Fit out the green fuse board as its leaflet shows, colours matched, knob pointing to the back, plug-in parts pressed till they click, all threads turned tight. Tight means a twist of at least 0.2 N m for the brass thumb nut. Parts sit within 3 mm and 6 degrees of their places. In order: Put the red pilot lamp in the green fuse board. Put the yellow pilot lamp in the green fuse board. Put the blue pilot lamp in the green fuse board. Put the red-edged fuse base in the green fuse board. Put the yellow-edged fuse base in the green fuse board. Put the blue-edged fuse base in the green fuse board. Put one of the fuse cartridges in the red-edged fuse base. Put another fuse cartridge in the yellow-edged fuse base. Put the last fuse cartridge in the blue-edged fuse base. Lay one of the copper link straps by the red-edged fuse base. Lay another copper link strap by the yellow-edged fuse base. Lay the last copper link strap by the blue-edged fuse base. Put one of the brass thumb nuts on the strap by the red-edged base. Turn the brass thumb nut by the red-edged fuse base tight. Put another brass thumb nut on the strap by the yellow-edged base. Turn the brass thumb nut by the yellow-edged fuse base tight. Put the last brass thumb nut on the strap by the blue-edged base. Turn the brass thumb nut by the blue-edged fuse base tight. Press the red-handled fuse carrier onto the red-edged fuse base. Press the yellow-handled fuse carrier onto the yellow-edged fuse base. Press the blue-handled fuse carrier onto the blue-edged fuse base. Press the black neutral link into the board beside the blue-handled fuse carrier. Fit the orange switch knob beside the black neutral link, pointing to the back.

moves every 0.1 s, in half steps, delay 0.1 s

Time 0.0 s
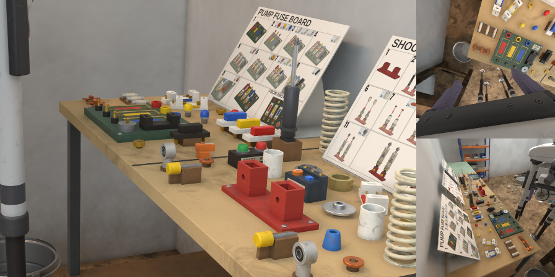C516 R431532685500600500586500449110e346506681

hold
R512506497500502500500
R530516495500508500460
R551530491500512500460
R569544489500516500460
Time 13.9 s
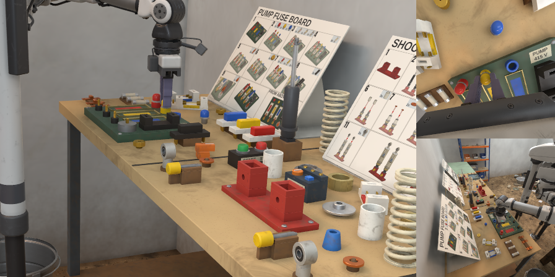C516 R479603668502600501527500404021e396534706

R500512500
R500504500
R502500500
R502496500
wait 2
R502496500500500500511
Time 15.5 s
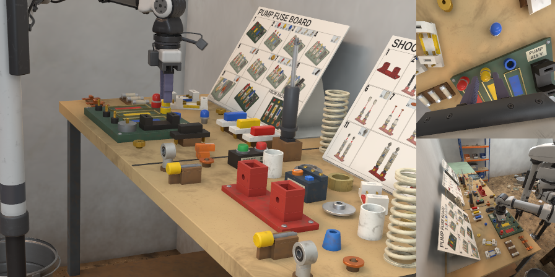C516 R479597668501600500527500404038e396532706

R543480492
R569494487
R581506486
R579510487
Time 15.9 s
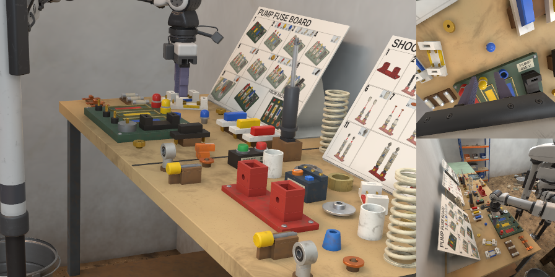C516 R492595666501600500527500404038e410531704

R563516488
R545520492
R528518496
R512514497
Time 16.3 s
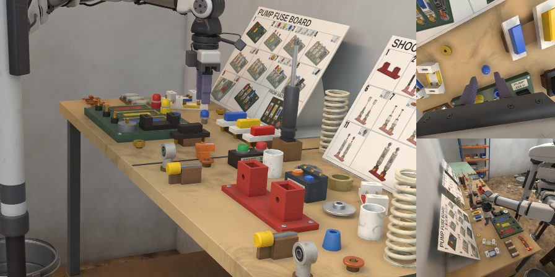C516 R503599664501600500527500404038e420534702

R502508500
hold
hold
hold
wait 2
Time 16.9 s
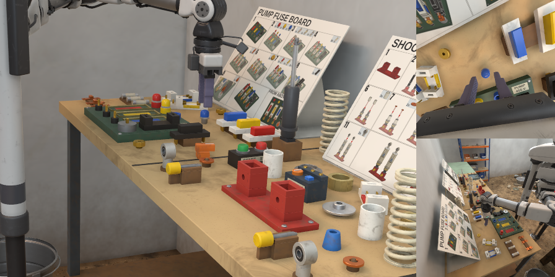C516 R503600664501600500527500404038e420534702

R500512500
R500524500
R500532500
R500534500500500500462
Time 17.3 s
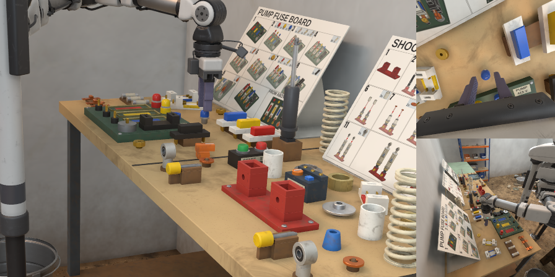C516 R503603664501600500527500404038e420535702

R500524500
R500512500
hold
hold
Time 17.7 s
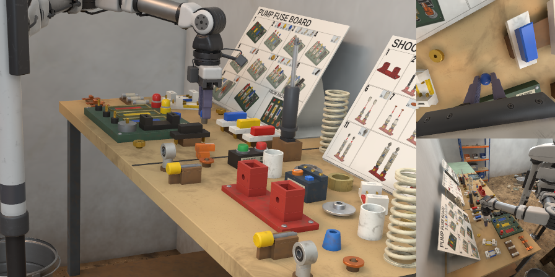C516 R503607664501600500527500404023e421538702

hold
R491488496
R479472488
R465460479
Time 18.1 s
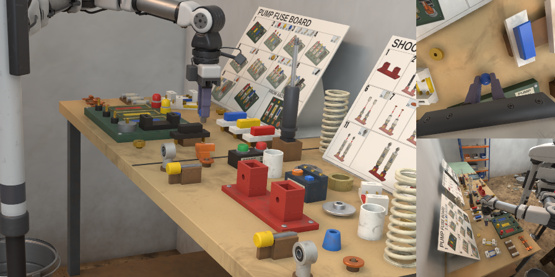C516 R501604663501600500527500404021e419536702

R451458472
R444462469
R444468469
R456484475
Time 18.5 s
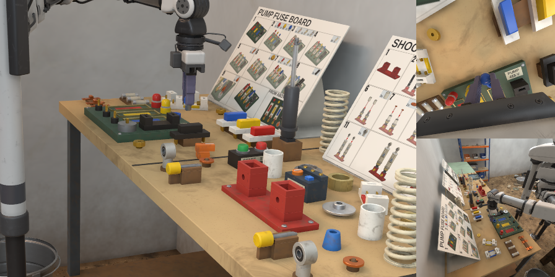C516 R490596656502600501527500404021e411531703

R467500483
R483510489
R495510497
hold
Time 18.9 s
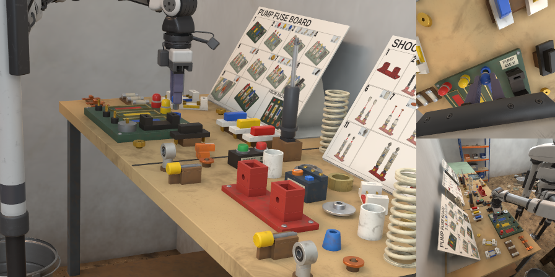C516 R485597654501600500527500404021e409531704

hold
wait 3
R500506500
R500512500
R500514500
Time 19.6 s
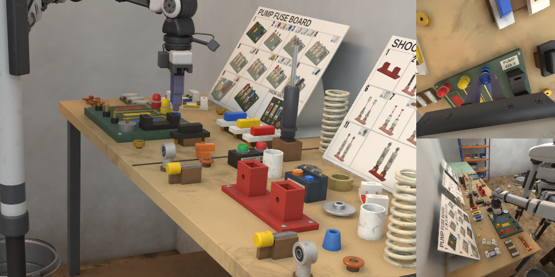C516 R486598654501600500527500404021e409531704

R500514500
R500516500
R500520500
R500520500
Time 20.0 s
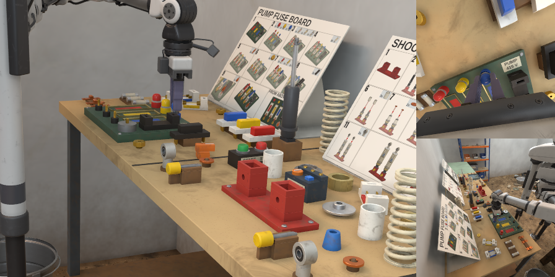C516 R486602654501600500527500404021e410532704

R500516500
R500518500
R500522500
hold
hold
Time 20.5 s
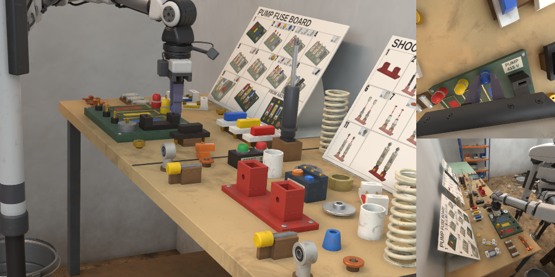C516 R486603654501600500527500404021e410533704

R500514500
R500506500
R500500500
R500498500
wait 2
